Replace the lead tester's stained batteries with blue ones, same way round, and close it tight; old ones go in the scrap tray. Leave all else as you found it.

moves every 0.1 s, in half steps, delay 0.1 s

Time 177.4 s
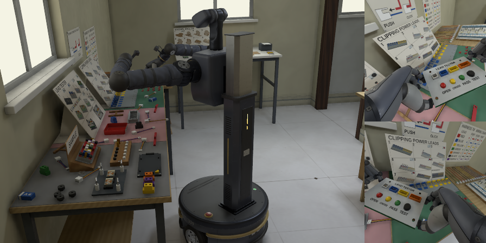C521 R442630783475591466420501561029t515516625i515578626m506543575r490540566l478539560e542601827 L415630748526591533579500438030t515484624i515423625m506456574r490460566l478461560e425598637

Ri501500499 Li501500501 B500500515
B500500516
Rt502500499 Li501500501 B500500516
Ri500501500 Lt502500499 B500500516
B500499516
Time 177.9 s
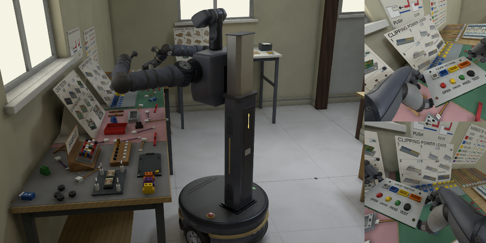C521 R437630776477591465417501555029t515516624i515578625m506543575r490540566l478539560e535601826 L413630740524591534582500443030t515484625i515422626m506456574r490460566l478461560e429598630

Li501500500 B500499516
Ri501500501 B500499515
B500499512
Rt503500501 B500499510
B500499508
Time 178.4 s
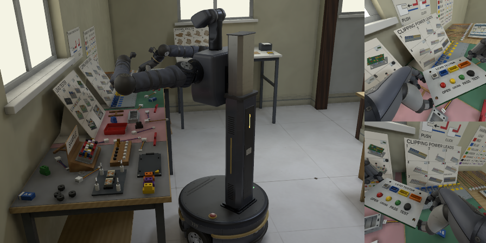C521 R433630770479591464414501551029t515516624i515578626m506543575r490540566l478539560e528601825 L411630733522591536585500448030t515484624i515422626m506456574r490460566l478461560e433598623

B500499506
Rt503499500 B500499504
Lt502500501
B500499502
B500499504
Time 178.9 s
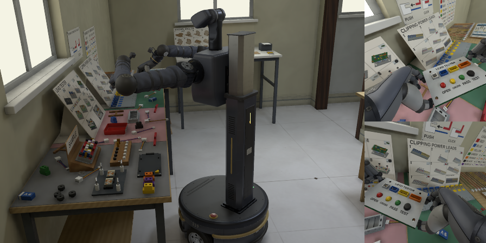C521 R432630768480591463413501549029t515516624i515578626m506543575r490540566l478539560e525601825 L411630730522591536586500449030t515484624i515422626m506456574r490460566l478461560e435598621

B500499507
B500499510
Ri501500500 Lt502501500 B500499512
B500499514
B500499515
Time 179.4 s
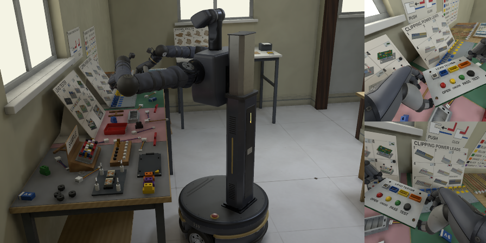C521 R430630764481591463412501547030t515516624i515578626m506543575r490540566l478539560e522601824 L410630726521591537588499452030t515484625i515422626m506456574r490460566l478461560e438598617

B500499516
B500499517
Rt502500501 B500499517
Lt502500499 B500499516
B500499515
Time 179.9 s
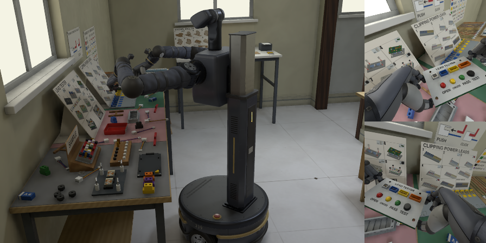C521 R427630756483591461409501541030t515516625i515577625m506543575r490540566l478539560e514601822 L409630717518591538591500458030t515484625i515422626m506456574r490460566l478461560e443598611

Li500501499 B501499514
B501499512
B500499511
Li501500500 B500499509
Lt502500501 B500499505
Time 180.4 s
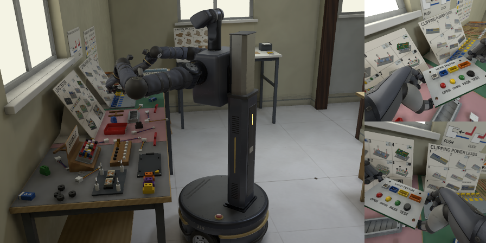C521 R424630750485591461407501536030t515516625i515578625m506543575r490540566l478539560e508601821 L408630710516591539593500462030t515484624i515423624m506456574r490460566l478461560e448598606

Li501499501
Rt503501499 B500499501
Lt503500500 B500499502
Rt502500499 Lt503500500 B500499505
Rt502500500 B500499508
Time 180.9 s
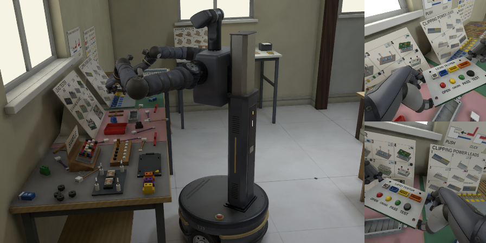C521 R424630749486591461406501535029t515516624i515578625m506543575r490540566l478539560e507601820 L408630709516591539593500463030t515484624i515422625m506456574r490460566l478461560e449598604

Li502500500 B500499511
B500499513
B500499514
Ri501500499 B500499515
B500499516
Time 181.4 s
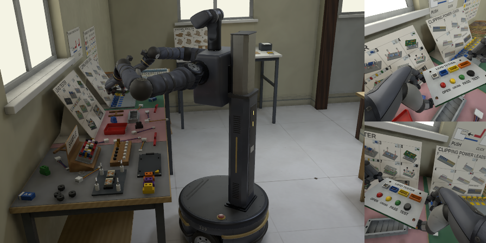C521 R422630743488591460405501531029t515516624i515578625m506543575r490540566l478539560e502601818 L408630702514591540595499468030t515484624i515422625m506456574r490460566l478461560e454598600

B501499517
Rt502499500 B501499516
Ri500500501 B500499516
Li500501501 B500499515
B501499513
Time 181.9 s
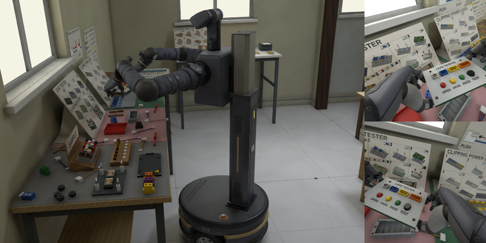C521 R420630735490591459403501525029t515516624i515578625m506543575r490540566l478539560e495601815 L409630693512591541596499474030t515484624i515422625m506456574r490460566l478461560e460598595

Rt502500501 B501499512
B500499511
B500499508
Rt503500500i502500500 Li501500499 B501499504
hold
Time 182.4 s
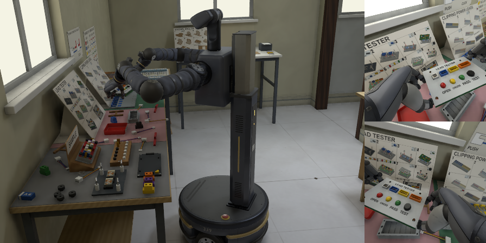C521 R419630730492591459402501521029t514516625i515578625m506543575r490540566l478539560e491601813 L409630688510591541597500477030t515484624i515422626m506456574r490460566l478461560e465598591

B501499502
B500499504
B500499506
Lt502500500 B500499508
B501499510
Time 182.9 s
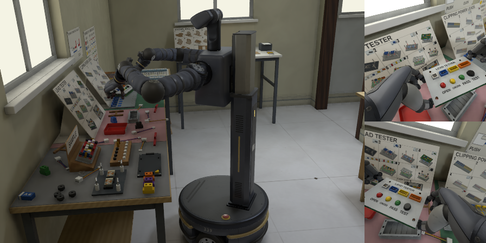C521 R419630728492591459402501520029t515516625i515578625m506543575r490540566l478539560e489601812 L410630686509591541598500478030t515484624i515423625m506456574r490460566l478461560e467598590

Ri500500501 B501499513
B500499515
B500499516
Ri501500500 Li501500501 B500499516
B501499516
